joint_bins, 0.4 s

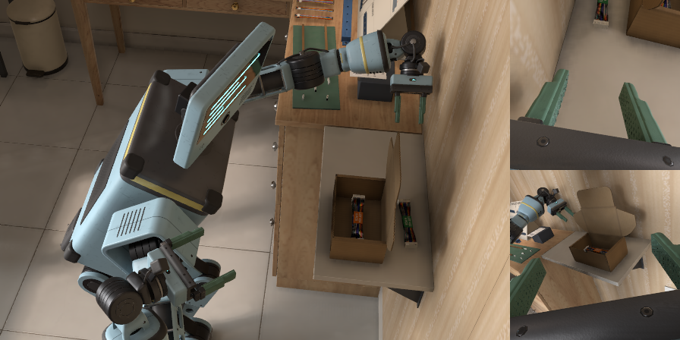R joints 61 59 70 134 -55 96 25, 230 -368 313, 76 65 -7, 65 -76 -6, 110. L joints 126 27 -63 25 -66 103 -81, 677 274 141, 3 -74 -67, -100 -1 -3, 54. Torso joints 373. Base. Camera 394 -1141 1417, -7 67 -74, 99 11 1

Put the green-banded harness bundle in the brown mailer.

128 128 128 128 128 128 128 255 110 120 130 170 131 100 158 125 128 128 128 128
